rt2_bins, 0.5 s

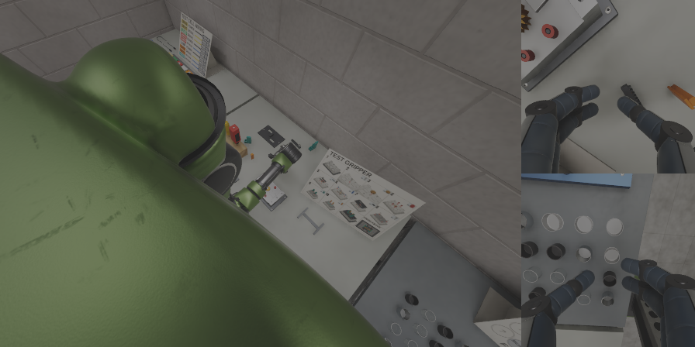R 250 -690 183, 0 0 -100, -99 -17 0, 30, tips 0 -24 146, 12 23 146, -12 23 146. L 458 303 77, -7 -3 -100, 67 74 -7, 20, tips 0 19 146, 12 -18 147, -12 -18 147. Base. Camera 73 44 930, 29 33 -90, 75 -66 0

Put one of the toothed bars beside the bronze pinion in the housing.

0 128 128 128 128 128 128 193 128 128 128 128 128 128 128 128 128 184 131 114 129 130 65 214 128 128 128 128 128 128 128 128 128 128 128 128
